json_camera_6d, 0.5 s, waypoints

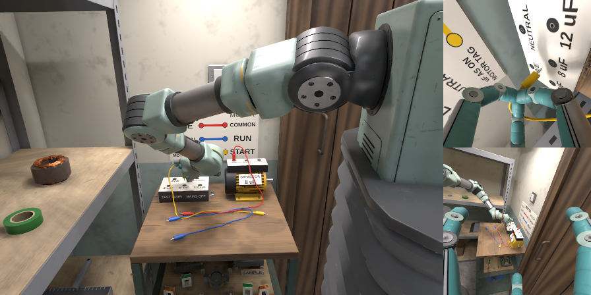R 609 -229 701, -95 1 30, 30 -5 95, 142, tips 0 -82 147, 71 41 147, -71 41 147. L -144 76 1048, -46 16 88, 19 98 -8, 0, tips 0 5 134, 7 -2 135, -7 -2 134. Base. Camera 558, -2 -94 -35
{"right": {"position": [0.609, -0.229, 0.701], "rotation": [-0.019, -0.999, -0.043, 0.297, -0.047, 0.954], "gripper": 0.142, "thumb": [0.000, -0.082, 0.147], "index": [0.071, 0.041, 0.147], "middle": [-0.071, 0.041, 0.147]}, "left": {"position": [-0.144, 0.076, 1.048], "rotation": [0.870, -0.129, 0.477, 0.191, 0.978, -0.084], "gripper": 0.000, "thumb": [0.000, 0.005, 0.134], "index": [0.007, -0.002, 0.135], "middle": [-0.007, -0.002, 0.134]}, "base": [0.000, 0.000, 0.000]}

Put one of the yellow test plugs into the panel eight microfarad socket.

{"right": {"position": [0.609, -0.229, 0.701], "rotation": [-0.019, -0.999, -0.044, 0.296, -0.047, 0.954], "gripper": 0.142, "thumb": [0.000, -0.082, 0.147], "index": [0.071, 0.041, 0.147], "middle": [-0.071, 0.041, 0.147]}, "left": {"position": [-0.144, 0.086, 1.050], "rotation": [0.882, -0.052, 0.468, 0.128, 0.983, -0.131], "gripper": 0.033, "thumb": [0.000, -0.018, 0.110], "index": [-0.024, 0.014, 0.096], "middle": [0.024, 0.014, 0.096]}, "base": [0.000, -0.001, 0.000]}
